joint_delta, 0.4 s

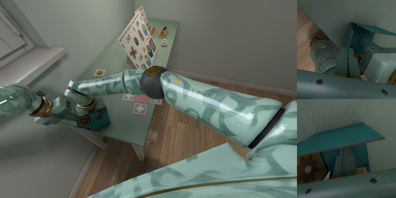R joints 82 -19 -104 49 -121 88 -144, 467 135 820, 0 0 -100, 14 -99 0, 0. L joints 76 59 -84 110 108 -77 79, 453 216 885, 5 -34 -94, 13 -93 34, 0. Torso joints 314. Base. Head -18 54. Camera 144 -23 1340, 55 -18 -81, -31 -95 0

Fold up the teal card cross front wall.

R505504500510501502504500 L499499500498501500499499
